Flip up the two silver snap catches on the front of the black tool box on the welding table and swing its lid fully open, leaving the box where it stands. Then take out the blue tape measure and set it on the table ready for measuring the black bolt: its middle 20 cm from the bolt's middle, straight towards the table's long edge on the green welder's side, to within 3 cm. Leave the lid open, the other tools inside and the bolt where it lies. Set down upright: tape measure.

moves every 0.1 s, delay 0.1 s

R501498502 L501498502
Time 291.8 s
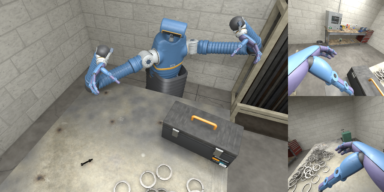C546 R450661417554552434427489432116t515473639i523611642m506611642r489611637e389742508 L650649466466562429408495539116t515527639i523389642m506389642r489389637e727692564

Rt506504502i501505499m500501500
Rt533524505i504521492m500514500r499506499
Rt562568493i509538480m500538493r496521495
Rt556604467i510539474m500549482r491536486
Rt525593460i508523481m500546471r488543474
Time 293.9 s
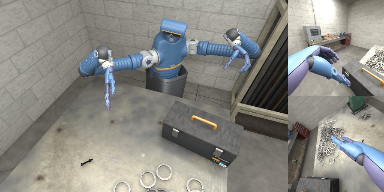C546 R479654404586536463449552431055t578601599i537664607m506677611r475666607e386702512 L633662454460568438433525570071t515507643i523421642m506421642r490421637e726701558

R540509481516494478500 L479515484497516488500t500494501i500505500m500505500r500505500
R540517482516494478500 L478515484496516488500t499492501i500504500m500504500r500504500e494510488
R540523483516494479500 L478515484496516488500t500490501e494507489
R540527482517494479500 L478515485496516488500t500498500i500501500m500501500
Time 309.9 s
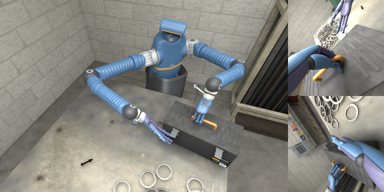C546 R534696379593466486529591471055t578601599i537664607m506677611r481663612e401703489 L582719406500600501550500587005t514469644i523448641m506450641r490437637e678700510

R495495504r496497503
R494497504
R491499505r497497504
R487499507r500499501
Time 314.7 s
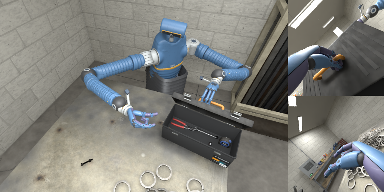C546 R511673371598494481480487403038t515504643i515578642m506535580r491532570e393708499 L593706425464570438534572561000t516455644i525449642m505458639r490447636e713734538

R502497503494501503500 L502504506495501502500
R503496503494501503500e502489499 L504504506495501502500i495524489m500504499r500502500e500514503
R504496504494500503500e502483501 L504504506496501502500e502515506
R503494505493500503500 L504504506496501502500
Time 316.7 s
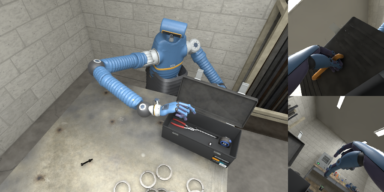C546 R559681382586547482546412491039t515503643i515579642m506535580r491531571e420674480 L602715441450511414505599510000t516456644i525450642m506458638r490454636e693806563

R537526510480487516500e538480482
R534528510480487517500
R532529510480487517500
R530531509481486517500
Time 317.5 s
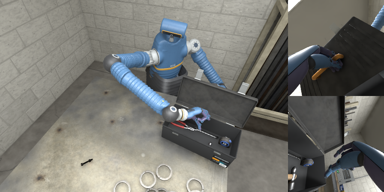C546 R586709388564573476570456557039t515503643i515579642m506535580r491531571e451656468 L602715441450511414505599510000t515455644i524450642m505458639r490453636e693806563

R515522504488490512500e525503488
R509515503492493508500e517507489
R506508502495495505500e512506492
R503503501e508505494
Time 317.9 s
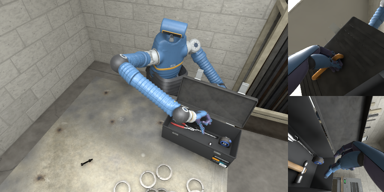C546 R591720389555578472565480573039t515503643i515579642m506535580r491531571e461655465 L602715441450511414505599510000t515455644i524450642m505458639r490453636e693806563

Re506503496
R501498502500500501500
Lt497474491i493526486
hold
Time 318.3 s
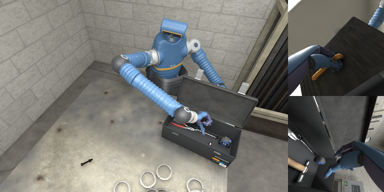C546 R592721389554579472564483575039t515503643i515579642m506535580r491531571e462655464 L602715441450511414505599510000t515455644i524450642m505458639r490453636e693806563

R504501501500501500500
R509503500501502500500e508508492
R517506499502503500500e510516487 L501500501t497471492i494524488r500501500
R525508498503504499500e516518485
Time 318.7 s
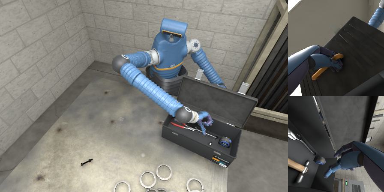C546 R594722389553580472565483574039t515503643i515579642m506535580r491531571e464656463 L602715441450511414505599510000t515457643i524451641m505460638r490453636e693806563

R534513498504505499500e527515484 Li494525487
R542516497504506499500e535512484 Li494528486m501505499r500502500
R545517497504507500500e539511485
R543520497505507500500e535520483
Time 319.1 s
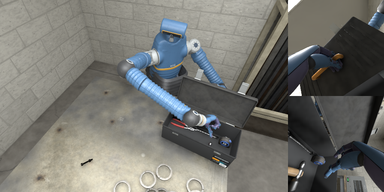C546 R607728387552581472570478568039t515503643i515579642m506535580r491531571e473661458 L602715441450511414505599510000t515456643i524450642m505459639r489453637e693806563

R538520498504506499500e525533480 Lt495471491i492526486r501502499
R531520499502504499500e516540480
R523518501501503499500e511538483
R517514502e509531487
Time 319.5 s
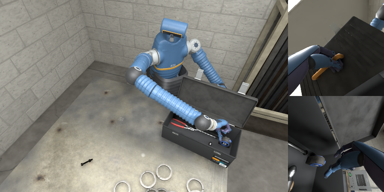C546 R623737385550583473575474560039t515503643i515579642m506535580r491531571e483671451 L603715441450511414505599510000t516457644i525451642m506460639r490454637e693806563

R511509502e508522491
R506506503500500500500e506515494
R503503502
hold
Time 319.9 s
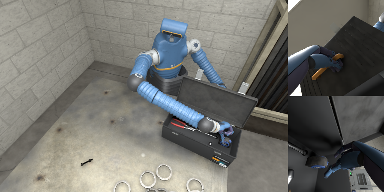C546 R629743386549583473576474559039t515503643i515579642m506535580r491531571e485679448 L603715441450511414505599510000t516457644i525451642m506460639r490454637e693806563

Li492526486r500501500
hold
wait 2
R499498502
hold
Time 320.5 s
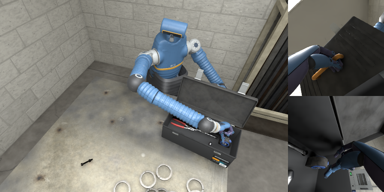C546 R629743386550583473576474559039t515503643i515579642m506535580r491531571e485680448 L602715441450511414505599510000t516457644i524451642m506460639r490454637e693806563

R499497502
hold
R500498501 Lt494470490i492527485
hold
R501500501
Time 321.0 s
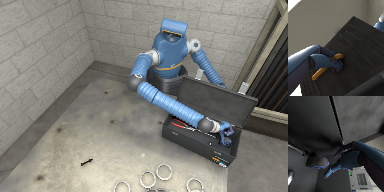C546 R629743386550583473576474559039t515503643i515579642m506535580r491531571e485679448 L602715441450511414505599510000t516457643i524451641m506460638r490454637e693805563

R501502502 Lt493469491i493526487m500503499
R502506503
R502511503 Li493527485r500502499
R503514504
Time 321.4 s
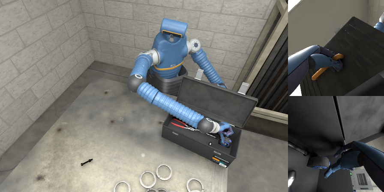C546 R629745386550583473576473559038t515503643i515578642m506535580r491531571e485680447 L602715441450511414505599510000t515457644i523451642m506460639r490454637e693806563

R502515504
R502514503i501502500
R502514503 L500500500
R502512503499500500500i501503500
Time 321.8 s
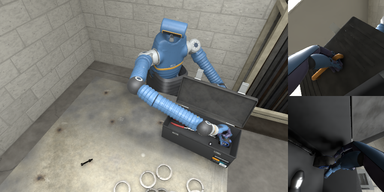C546 R629751386550583474576473559038t515503643i515577642m506535580r491531571e485684446 L602715441450511414505599510000t515456644i523451642m506460639r490454637e693805563

R501508504
R501504504i501504500
hold
Lt492471490i493528484r500501500
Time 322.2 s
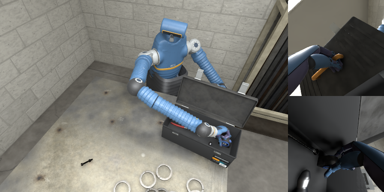C546 R629755386550582474576472559038t515503643i514578642m506535580r491531571e485686446 L602715441449511414505599509000t515456644i523451642m506460639r490454637e693806563

Rt500501500i501500500
Rt500504500i501495500
Rt500508501i501492500
Rt499511501i500490500
Rt499504501i500496499
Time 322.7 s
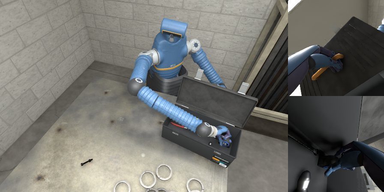C546 R629755387550582474576473559032t516507644i515572642m506535580r491531571e485686446 L602715441450511414505599510000t515458643i524451641m506461638r490454637e693806563

Rt500516502i501485495m500499498r500500497
Rt501529501i503473490m500500496r500500496
R501498501t501534500i504469488
Rm500500496r500501496 Lt491470491r500502499
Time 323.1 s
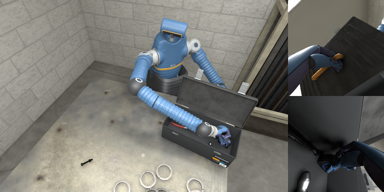C546 R630755387550582473576473559019t517518646i515568641m506536577r491532567e485686446 L602715441450511414505599510000t515458643i524451641m506461638r490454637e693806563

Rt499529498i503465486m500500496
Ri502464485r500501496
Rt499526497m501500496r500501497
R500500502i499467485r500501497
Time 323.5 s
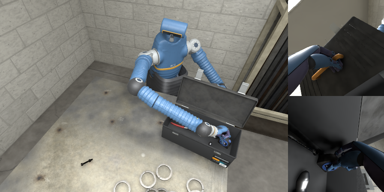C546 R630754386550582473576473559015t515522647i524567643m506537574r491533563e485686446 L602715441450511414505599510000t515457643i524451641m506460638r490454637e693806563

Rt503527497i492467485m501500496r500501497
Rt506527498r500501497
Rt505524498i499468486m500500496r500501498
Rt500519499i506470488m500500496r500502498
